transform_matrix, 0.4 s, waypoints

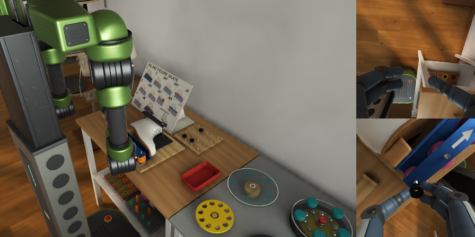R 266 128 124, 0 0 -100, -67 -74 0, 15, tips 0 -17 145, 12 17 147, -12 13 145. L 203 601 81, 0 0 -100, 100 -7 0, 38, tips 0 28 129, 12 -27 131, -12 -27 130. Base. Camera -333 -908 960, 60 57 -56, 71 -71 3
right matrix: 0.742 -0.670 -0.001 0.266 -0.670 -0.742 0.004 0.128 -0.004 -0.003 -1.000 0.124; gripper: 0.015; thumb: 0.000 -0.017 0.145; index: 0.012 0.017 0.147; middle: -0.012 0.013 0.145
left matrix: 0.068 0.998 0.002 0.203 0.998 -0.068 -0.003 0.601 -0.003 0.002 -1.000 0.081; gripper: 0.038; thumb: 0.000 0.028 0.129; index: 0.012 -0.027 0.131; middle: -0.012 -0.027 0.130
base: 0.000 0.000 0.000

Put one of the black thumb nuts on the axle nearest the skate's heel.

right matrix: 0.742 -0.671 -0.001 0.271 -0.670 -0.742 0.004 0.124 -0.004 -0.002 -1.000 0.110; gripper: 0.000; thumb: 0.000 -0.004 0.140; index: 0.012 0.002 0.141; middle: -0.012 0.006 0.143
left matrix: 0.068 0.998 0.002 0.204 0.998 -0.068 -0.002 0.601 -0.002 0.002 -1.000 0.081
